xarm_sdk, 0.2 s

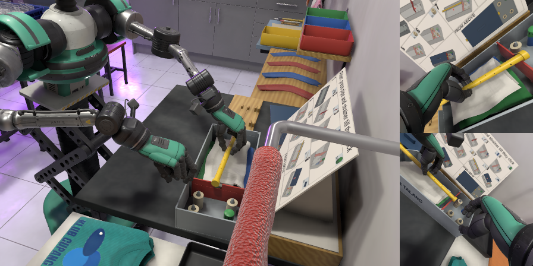R 631 -290 132, 18 8 -98, 91 37 20, 28, tips 15 25 125, 23 68 125, 6 68 125, -10 40 66, -21 39 60. L 684 -64 89, 0 0 -100, -99 -17 0, 10, tips 14 -35 124, 24 -60 125, 5 -60 125, -10 -43 56, -22 -42 51. Base. Camera 909 -796 664, -33 75 -57, 90 43 4
right.set_servo_cartesian([630.6, -289.8, 132.5, 168.6, -0.2, 112.5])
right.set_gripper_position(245)
right.move_thumb(15.1, 25.3, 124.6)
right.move_index(23.4, 68.1, 125.5)
right.move_middle(6.4, 67.9, 125.4)
right.move_ring(-9.7, 40.3, 65.9)
right.move_little(-21.1, 38.8, 59.7)
left.set_servo_cartesian([683.6, -63.9, 88.5, 179.8, 0.2, -80.3])
left.set_gripper_position(90)
left.move_thumb(14.1, -35.0, 124.3)
left.move_index(24.2, -59.8, 125.1)
left.move_middle(5.3, -60.4, 125.1)
left.move_ring(-9.7, -43.3, 55.6)
left.move_little(-22.0, -41.5, 50.8)
base.move(0.0, 0.0, 0.0)

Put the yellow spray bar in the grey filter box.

right.set_servo_cartesian([630.7, -289.7, 132.4, 168.6, -0.1, 112.5])
right.move_thumb(14.4, 25.4, 123.9)
right.move_index(23.4, 67.9, 125.4)
right.move_middle(6.5, 68.7, 125.6)
right.move_ring(-9.8, 40.4, 65.5)
right.move_little(-20.9, 39.4, 59.6)
left.set_servo_cartesian([684.0, -64.0, 88.1, 180.2, 0.3, -79.1])
left.set_gripper_position(0)
left.move_thumb(15.2, -56.2, 116.2)
left.move_index(22.2, -48.8, 121.2)
left.move_middle(5.1, -49.0, 120.0)
left.move_ring(-9.8, -43.5, 55.5)
left.move_little(-21.6, -41.5, 50.8)
base.move(-0.1, 0.1, 0.0)
